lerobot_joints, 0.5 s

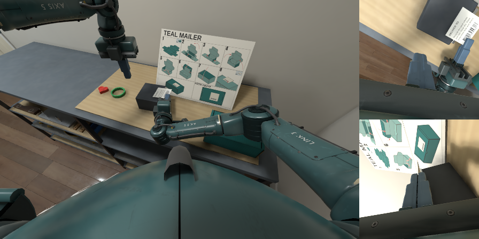R joints 63 1 -106 81 -21 -88 19, 560 55 91, 99 -4 -10, -10 1 -100, 0. L joints 110 33 -110 79 -72 85 42, 542 193 221, 0 -1 -100, 0 -100 1, 0. Torso joints 459. Base. Head 0 52. Camera 105 1 509, 62 0 -79, 0 -100 0
{"right_j1.pos": 62.5, "right_j2.pos": 1.3, "right_j3.pos": -105.6, "right_j4.pos": 80.7, "right_j5.pos": -20.7, "right_j6.pos": -88.3, "right_j7.pos": 19.0, "right_grip.pos": 0, "left_j1.pos": 109.7, "left_j2.pos": 32.7, "left_j3.pos": -109.7, "left_j4.pos": 78.6, "left_j5.pos": -71.8, "left_j6.pos": 84.8, "left_j7.pos": 42.5, "left_grip.pos": 0, "t1.pos": 458.7, "forward.pos": 0.0, "left.pos": 0.0, "turn_left.pos": 0.0, "pan.pos": 0.0, "tilt.pos": 51.9}

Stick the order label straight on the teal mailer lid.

{"right_j1.pos": 78.6, "right_j2.pos": 31.0, "right_j3.pos": -108.9, "right_j4.pos": 112.8, "right_j5.pos": -10.2, "right_j6.pos": -59.6, "right_j7.pos": 11.9, "right_grip.pos": 0, "left_j1.pos": 109.6, "left_j2.pos": 32.7, "left_j3.pos": -109.8, "left_j4.pos": 78.6, "left_j5.pos": -71.8, "left_j6.pos": 84.7, "left_j7.pos": 42.5, "left_grip.pos": 0, "t1.pos": 459.9, "forward.pos": 0.0, "left.pos": -0.1, "turn_left.pos": 0.0, "pan.pos": 0.0, "tilt.pos": 51.9}
